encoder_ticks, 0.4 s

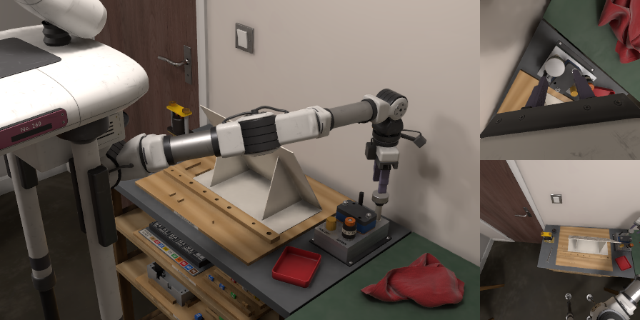R joints 53 105 -111 42 -64 87 30, 818 -385 179, 0 0 -100, -70 -71 0, 49. Torso joints 664. Base. Camera -409 -1055 1018, 63 60 -50, 69 -72 0
2653,3240,780,2522,1315,3042,2384,49,664,0,0,2048

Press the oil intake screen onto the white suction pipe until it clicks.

2872,3328,862,2851,1320,3017,2486,49,662,0,0,2048
